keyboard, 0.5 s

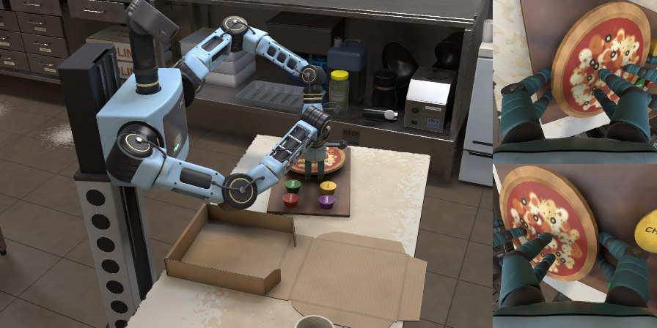R 156 918 1506, 2 91 42, -6 43 -90, 64, tips 19 -40 131, 19 40 131, -19 40 131, -19 -40 131. L 166 919 1639, -3 91 -42, -6 -42 -90, 64, tips 19 40 131, 19 -40 131, -19 -40 131, -19 40 131. Base. Camera 961, -3 51 86, 100 5 0

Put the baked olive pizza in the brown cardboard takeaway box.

R> w6 L> a1 s5
